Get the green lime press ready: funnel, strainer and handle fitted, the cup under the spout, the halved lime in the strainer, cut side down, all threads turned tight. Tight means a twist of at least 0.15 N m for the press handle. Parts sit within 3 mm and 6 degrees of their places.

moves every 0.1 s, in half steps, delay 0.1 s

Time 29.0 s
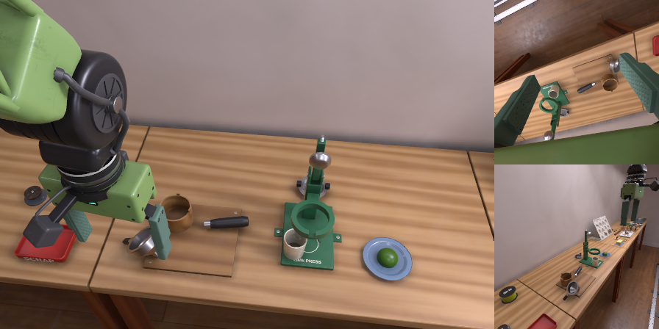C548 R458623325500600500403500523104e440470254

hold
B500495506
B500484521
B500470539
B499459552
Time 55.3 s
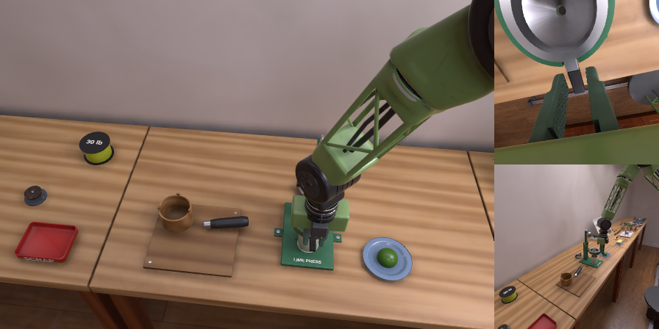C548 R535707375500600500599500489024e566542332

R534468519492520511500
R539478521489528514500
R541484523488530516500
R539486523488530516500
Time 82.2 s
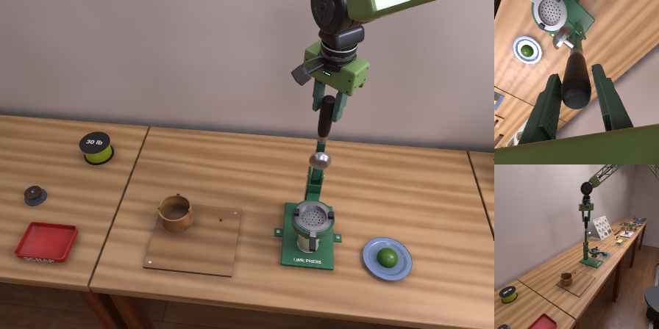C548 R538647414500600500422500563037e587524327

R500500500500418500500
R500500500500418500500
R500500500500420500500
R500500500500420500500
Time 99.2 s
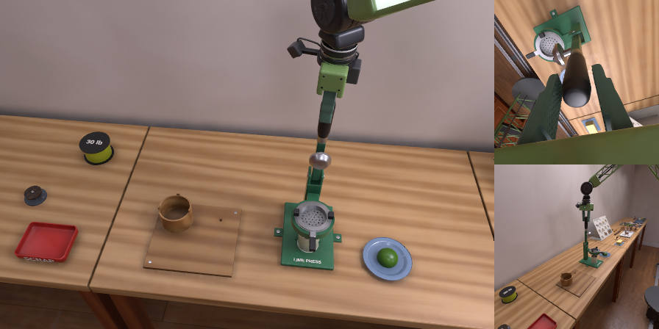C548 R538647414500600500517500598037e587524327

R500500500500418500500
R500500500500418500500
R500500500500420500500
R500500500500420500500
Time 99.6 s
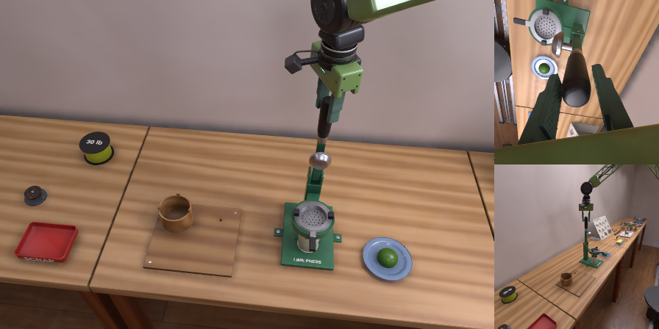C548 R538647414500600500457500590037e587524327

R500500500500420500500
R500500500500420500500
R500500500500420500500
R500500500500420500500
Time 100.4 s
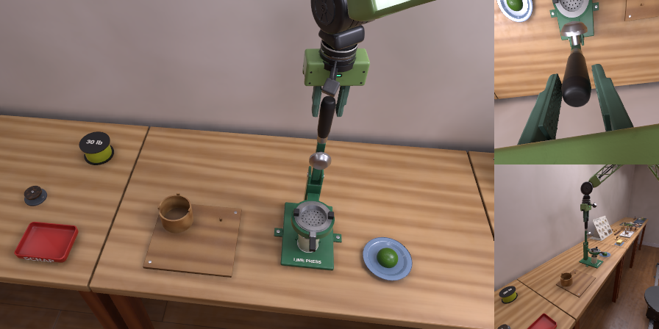C548 R538647414500600500401500483037e587523327

R500500500500420500500
R500500500500420500500
R500500500500420500500
R500500500500420500500
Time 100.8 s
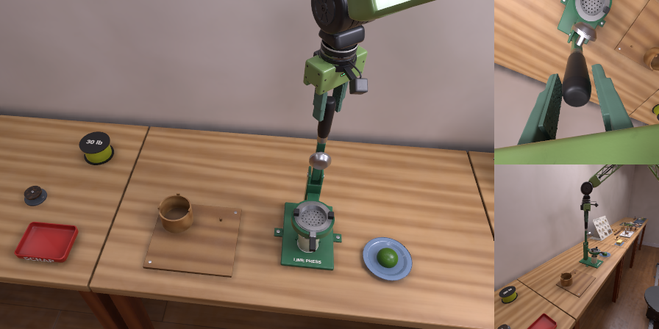C548 R538647414500600500424500435037e587523327

R500500500500420500500
R500500500500418500500
R500500500500418500500
R500500500500420500500
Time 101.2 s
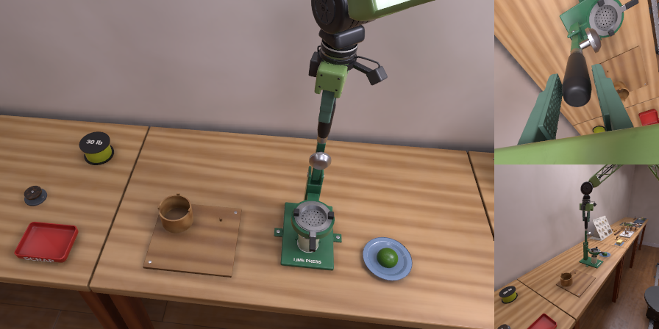C548 R538647414500600500475500403037e587523327

R500500500500420500500
R500500500500420500500
R500500500500420500500
R499500499500420500500
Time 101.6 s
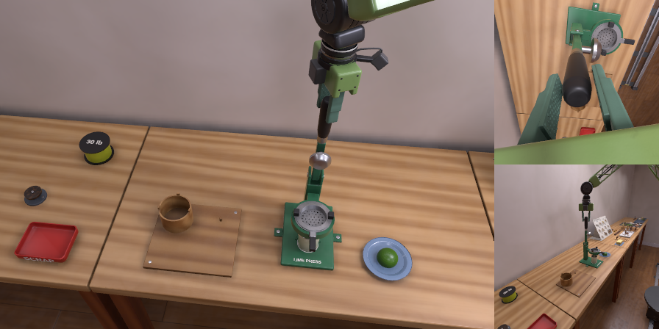C548 R538647414500600500535500406037e587524327

R499500499500420500500
R500500500500420500500
R501500501500418500500
R500500500500418500500
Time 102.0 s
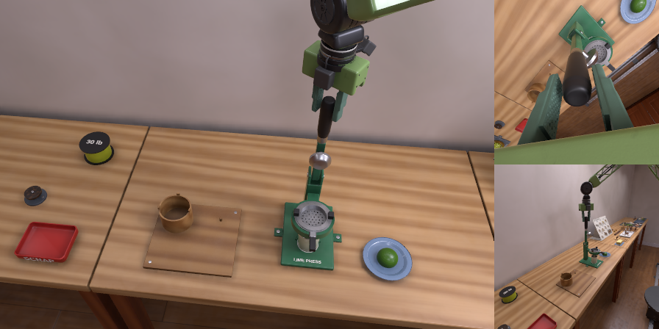C548 R538647413500600500586500449037e587524328

R500500500500420500500
R500500500500422500500
R500500500500428500500
R500500500500438500485
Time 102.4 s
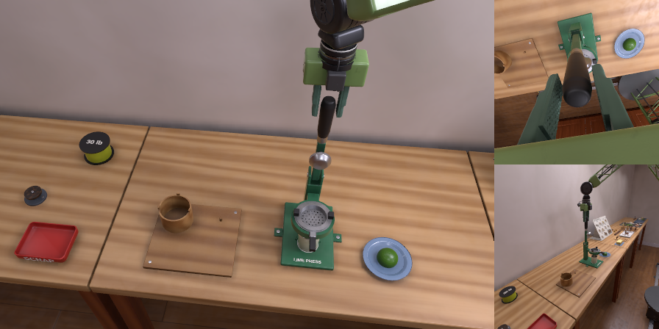C548 R538647414500600500600500507037e587524327

R500500500501464501500
R500500500500496500500
R500500500500530500500
R500500500500556500500
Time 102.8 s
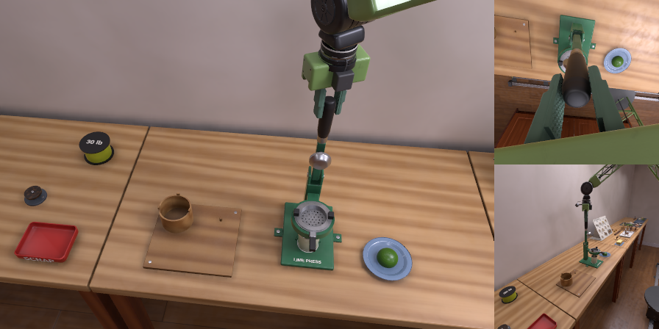C548 R538647414500600500597500524029e587524327

R500500500500572500500
R499500499500578500490
R500500500500580500500
R500500500500580500500
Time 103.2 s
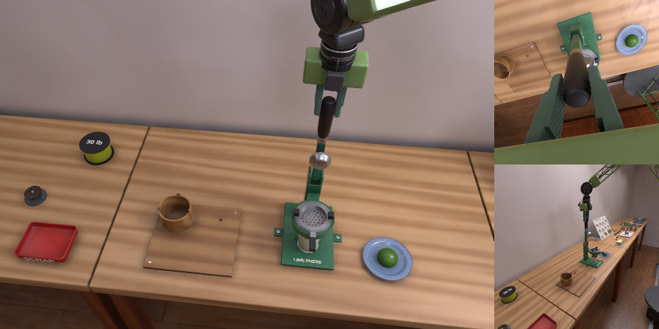C548 R538647413500600500598500478028e587524327

R500500500500580500500
R499500499500580500500
R499500499500580500500
R500500500500580500500
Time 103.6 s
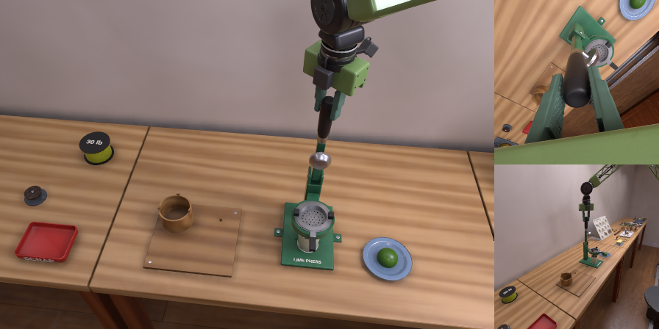C548 R538647413500600500568500426028e587524327

R500500500500580500500
R499500501500580500500
R497498500500580500500
R499498501500580500500
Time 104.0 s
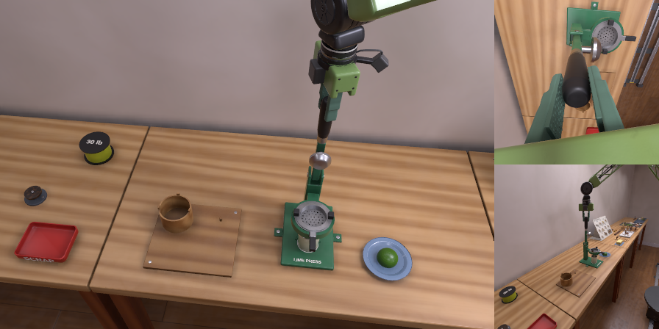C548 R538647413500600500506500400028e587524327

R500498500500580500500
R500498500500580500500
R499498501500580500500
R499498501500580500500
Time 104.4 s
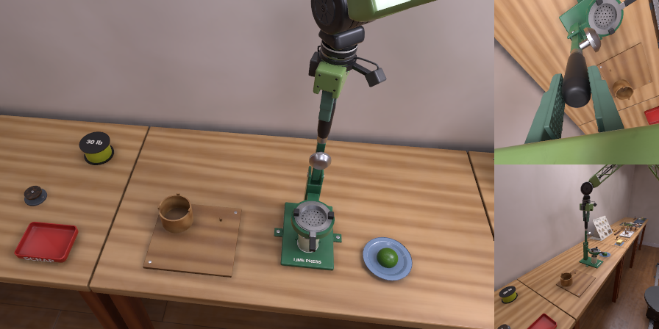C548 R538647413500600500455500411028e587524327

R499498501500580500500
R499498501500580500500
R499498501500580500500
R499498501500580500500
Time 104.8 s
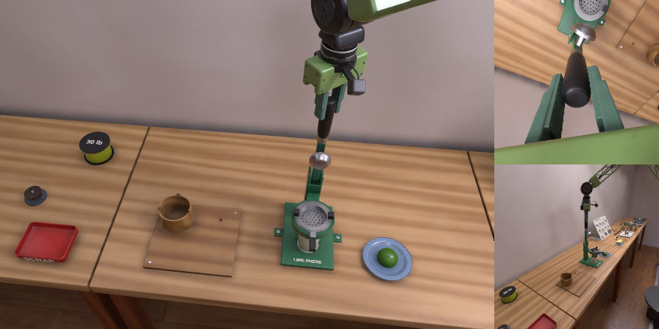C548 R538647413500600500412500452028e587524327

R499498501500580500500
R499498501500580500500
R500498500500580500500
R500498500500580500500
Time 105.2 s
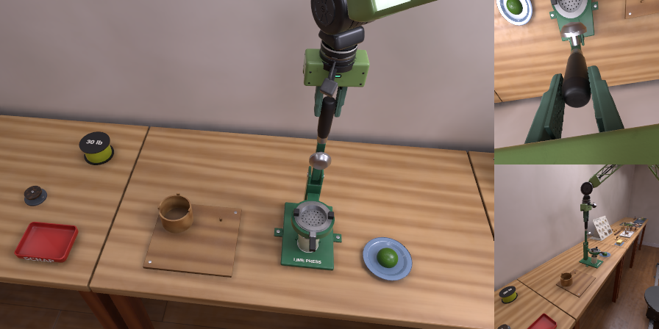C548 R538647413500600500401500511028e587524327

R500498500500580500500
R500498500500580500500
R500498500500580500500
R500498500500580500500
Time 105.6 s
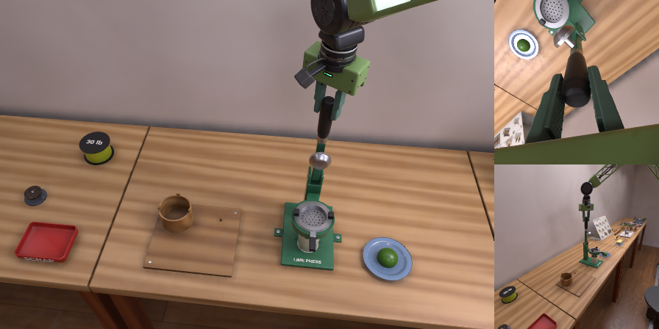C548 R538647413500600500425500566028e587523327

R500498500500578500500
R500498500500578500500
R500498500500580500500
R500498500500580500500
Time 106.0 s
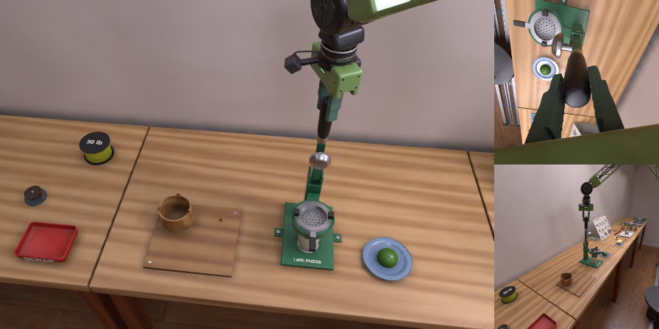C548 R538647413500600500482500598028e587524327

R500498500500580500500
R500498500500580500500
R500498500500580500500
R500498500500574500500
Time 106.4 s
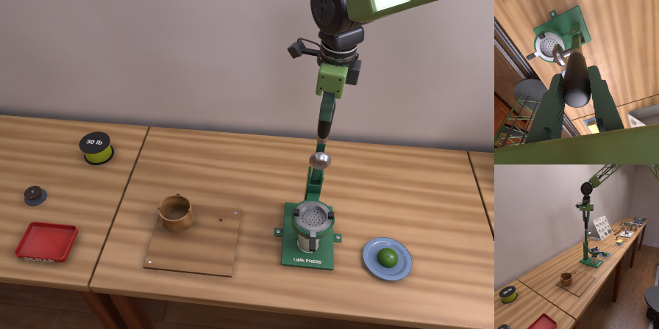C548 R538647413500600500541500591028e587524327

R500498500500564500510
R500498500500542500509
R500498500500520500500
R500500500500508500500
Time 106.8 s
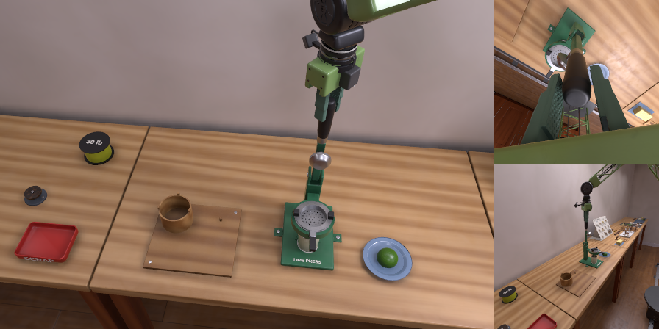C548 R538647414500600500573500568037e587523327

hold
hold
hold
hold
R500500500500470500500
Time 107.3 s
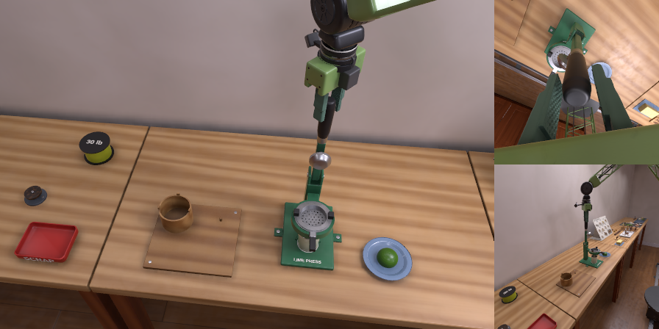C548 R538647414500600500575500566037e587524327

R500500500500440500500
R500500500500426500500
R500500500499422501500
R500500500499420501500
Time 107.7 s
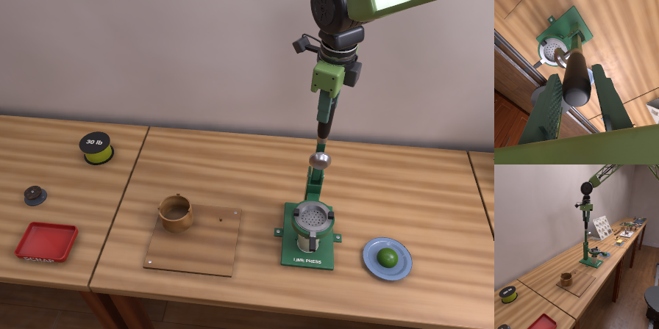C548 R538647413500600500540500592037e587523327

R500500500500420500500
R499500499500420500500
R499500499500420500500
R500500500500420500500
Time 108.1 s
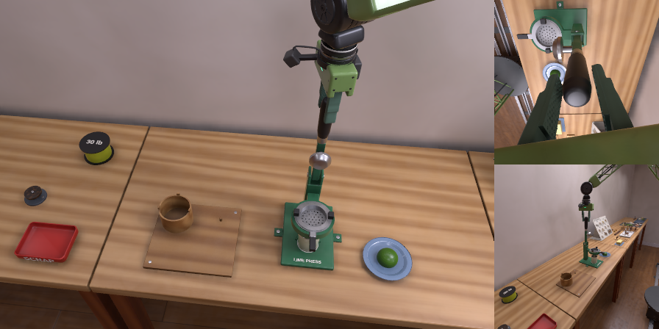C548 R538647413500600500473500596037e587524328

R500500500500420500500
R500500500500420500500
R500500500500420500500
R500500500500420500500
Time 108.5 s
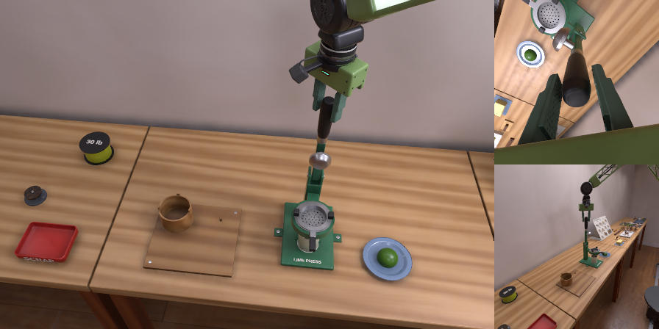C548 R538647413500600500428500569037e587524328

R500500500500420500500
R500500500500420500500
R500500500500420500500
R500500500500420500500
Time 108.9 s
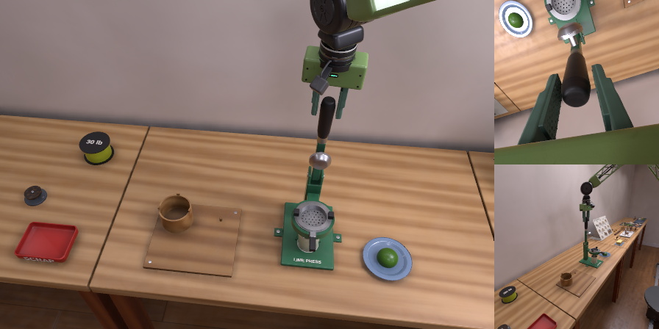C548 R538647413500600500400500508037e587524327

R500500500500420500500
R500500500499420501500
R500500500499420501500
R501500501500422500500
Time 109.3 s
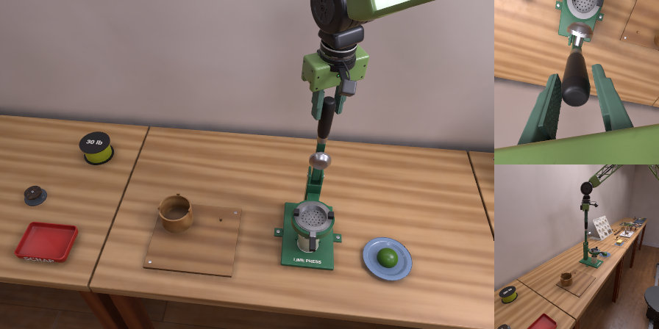C548 R538647413500600499410500456037e587524327

R500500500500430500500
R500500500500444500463
R500500500
R500500500500502500500
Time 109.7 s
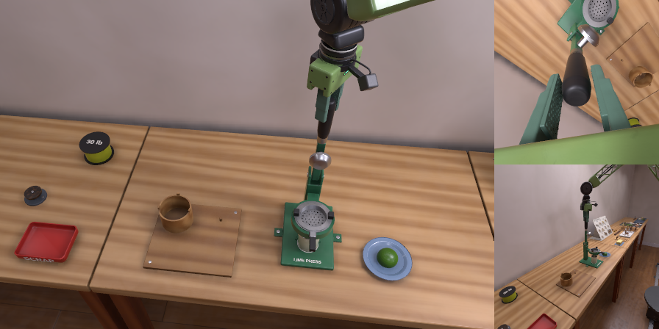C548 R538647414500600499440500420029e587524328

R500498500500534500500
R500498500500560500500
R500498500500574500500
R500498500500580500500
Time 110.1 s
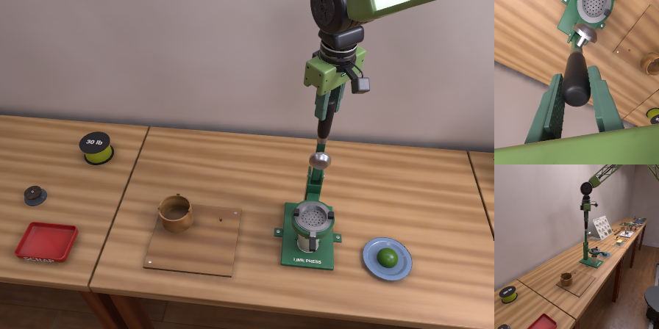C548 R538647414500600499414500449028e587524328

R500498500500582500500
R500498500500582500500
R500498500500582500500
R500498500500582500500
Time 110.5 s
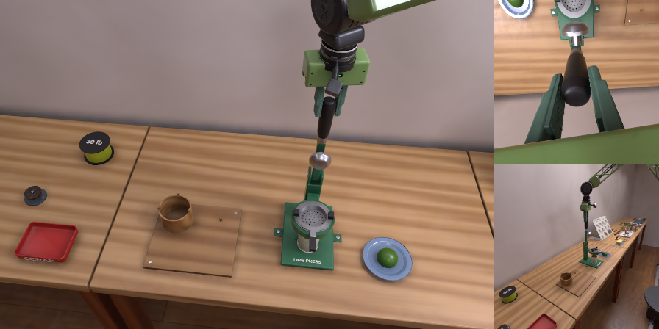C548 R538647414500600500400500500028e587524328

R499498499500582500500
R499498499500582500500
R499498499500582500500
R500498500500580500500
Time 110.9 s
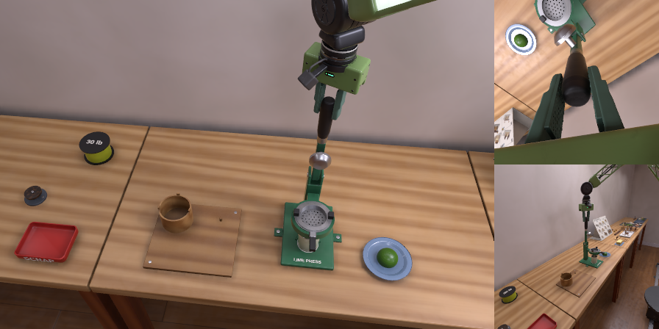C548 R538647414500600500424500565028e587524327

R500498500500580500500
R499498499499582499500
R499498499499582499500
R499498499500582500500
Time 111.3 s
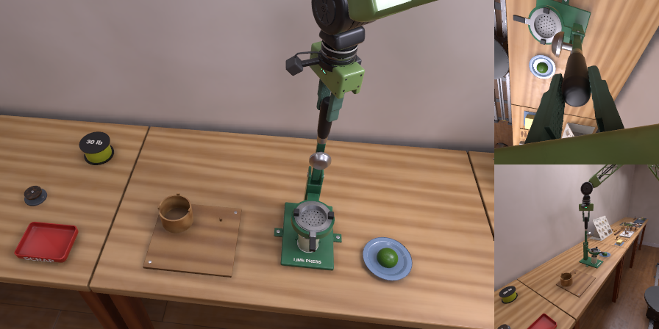C548 R538647414500600500467500595028e587524327

R499498499499582499500
R497498500499582499500
R497498500500582500500
R497498500500582500500
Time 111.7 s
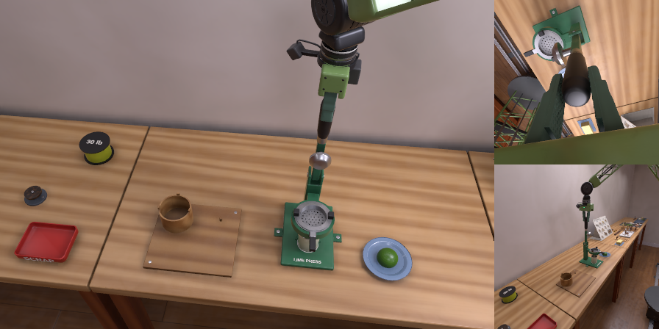C548 R538647413500600500534500594029e587523327

R500498500500576500500
R501498499499566501500
R501498499497546500500
R501498499499524499500
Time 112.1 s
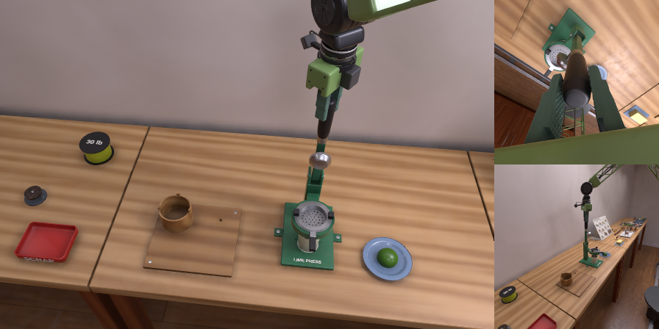C548 R538647414500600500570500572029e587524327

hold
R500498500500506500500
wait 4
R500496500
hold
hold
R499496499500504500514
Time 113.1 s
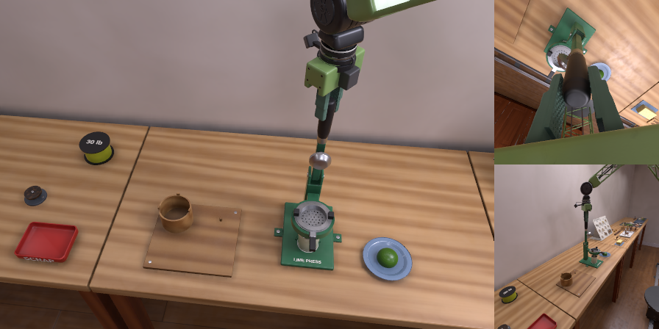C548 R538647414500600500573500568028e587524328

hold
hold
hold
R501500501500502500500
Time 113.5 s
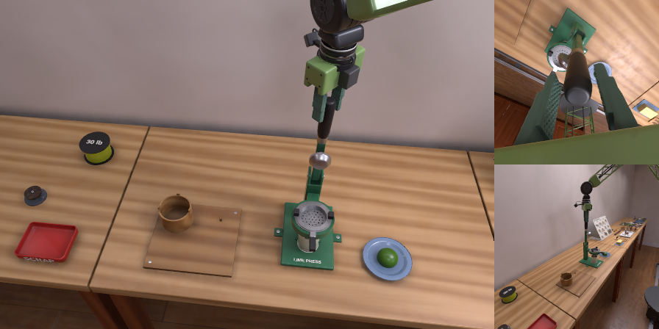C548 R538647413500600500574500567042e587524327

hold
R500500500
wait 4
R500502500
hold
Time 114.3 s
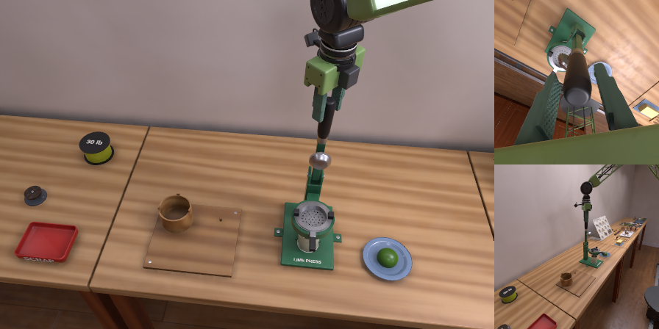C548 R538647414500600500575500566042e587524327

hold
hold
R500478500
R501458499
R514444494502498507500
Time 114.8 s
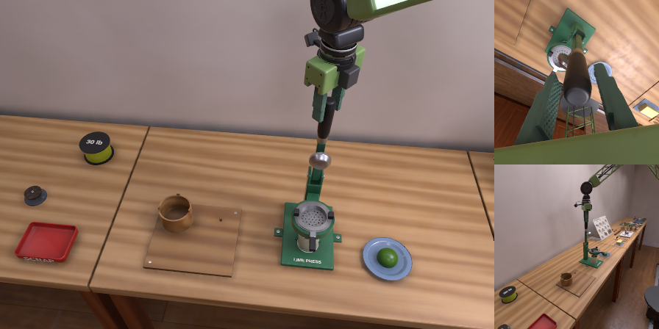C548 R538644414500600500575500566042e588522326

R528450491502494516500
R545490479502490524500
R556540468503488528500
R552572467505490530500
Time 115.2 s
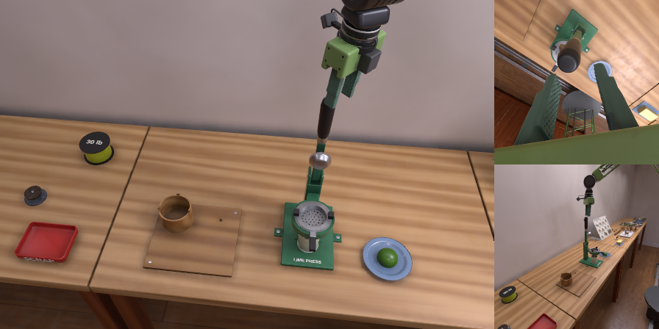C548 R544637411489599501571507570042e595515322

R543578467506490531500
R536574468508490527500
R534570474506492523500
R529566475506494520500
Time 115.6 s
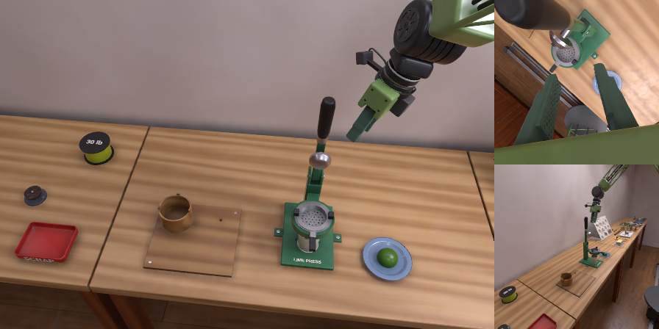C548 R554653404468595504563518576042e605513324

R529564478506494517500
R528560477507494515500
R527560478509496514500
R527560478510498513500
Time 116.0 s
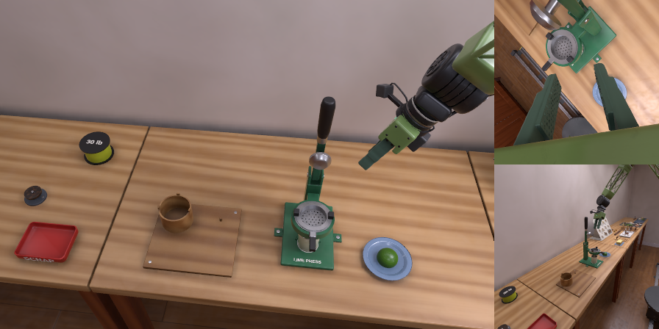C548 R560667398456589506557523579042e610517330

R527558478511498511500
R528560480510498510503
R528560480511500508500
R528560480513500507500
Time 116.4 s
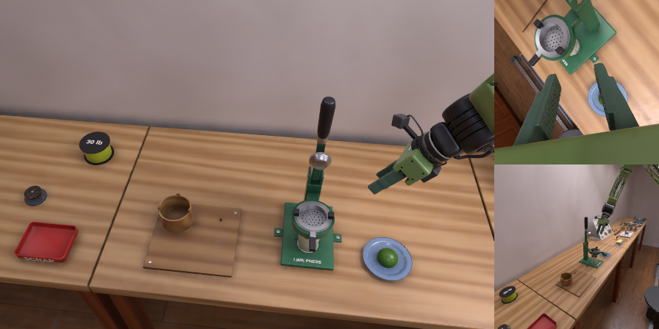C548 R566680394448584512554521582045e613523338

R529562478513502507521
R531568480514502508500
R534572480517504505500
R539580477520506505500
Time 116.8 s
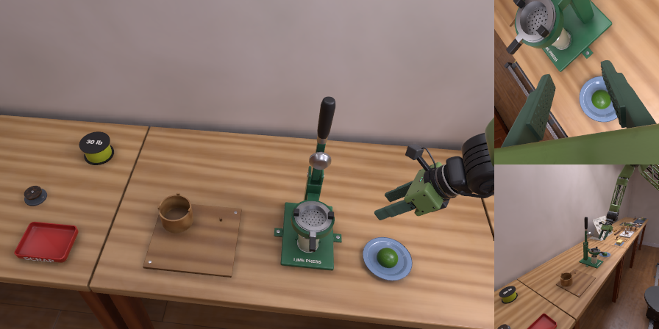C548 R572694389443580521554516583065e616532347

R542584474521506504500
R539578480520506503500
R532564481518506501500
R522546485513504501500
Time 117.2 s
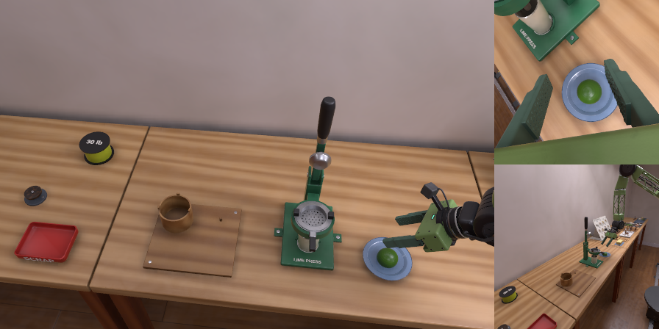C548 R581712384442574535557506582066e618549361

R514530491507502501500
R507514496
hold
hold
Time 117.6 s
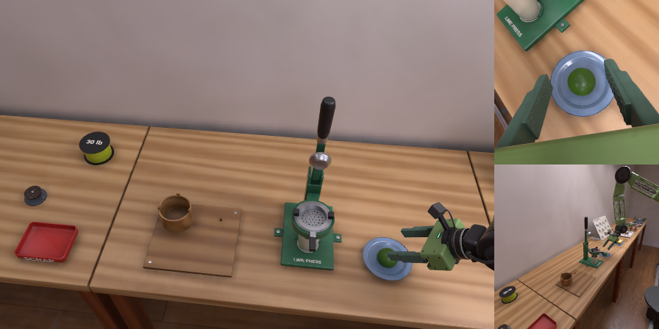C548 R585719382443571541559501581066e619559367

hold
hold
hold
R493520502
R487540504501502499500
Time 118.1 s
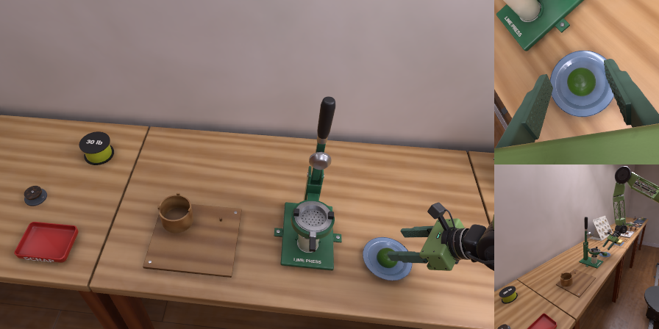C548 R584720382443571541559501581066e618560368

R483552509
R486552506
R492542506
R494530503
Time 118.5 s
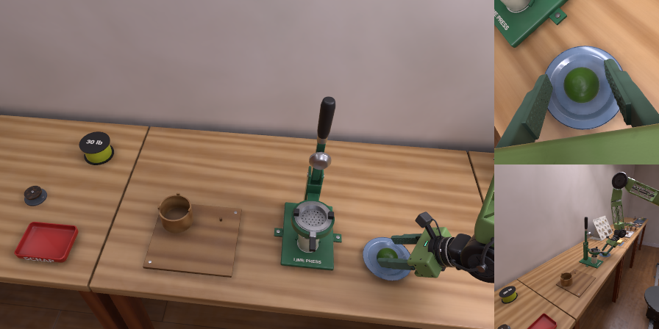C548 R581731384443571542559500580066e614571372

R497514500
hold
hold
R500498500500500500482
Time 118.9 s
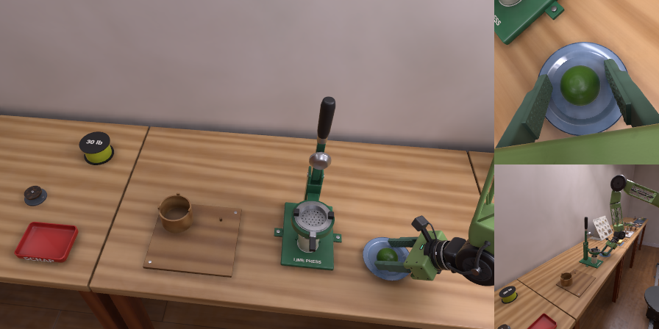C548 R581733384443571542559500580066e613574373

R500500500
hold
hold
R500500500500500500496
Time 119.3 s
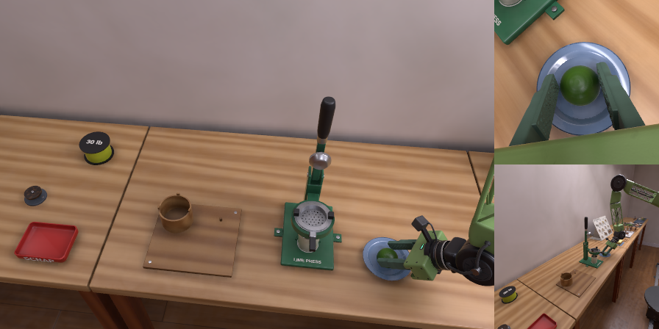C548 R581733384443571542559500580048e613573373

hold
R500498500
R500484500
R500470500
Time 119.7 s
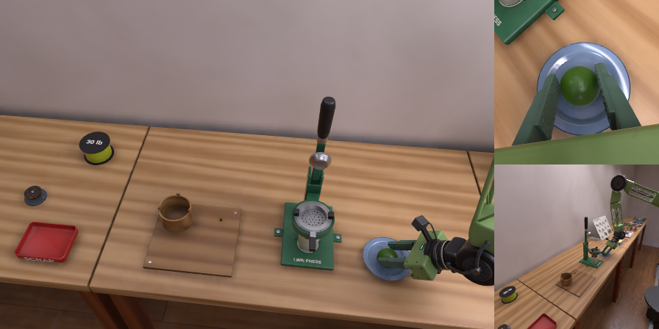C548 R581733384443571542559500580045e613573373

R501468499
R500476500
R500488500
R500496500
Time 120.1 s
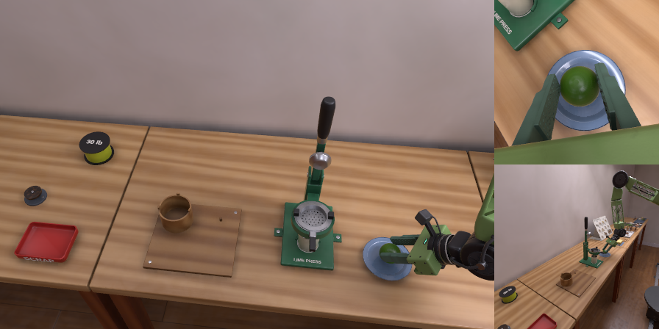C548 R581726384443571542559500580045e614567370

hold
hold
R487486502501498501500
R473470505
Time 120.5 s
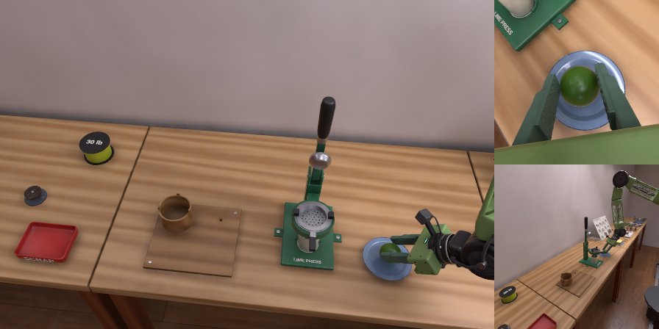C548 R580725384443571542559500581045e613566369

R458450506500496500500
R445436508500494500500
R438428509500494500500
R434426508500492500500
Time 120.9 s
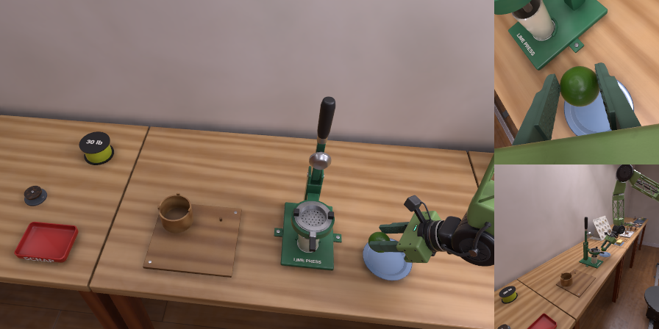C548 R569713386441570540556500583045e606552360

R434426511499492501500
R432428512499492501500
R430430515500492500500
R427438518500490500500
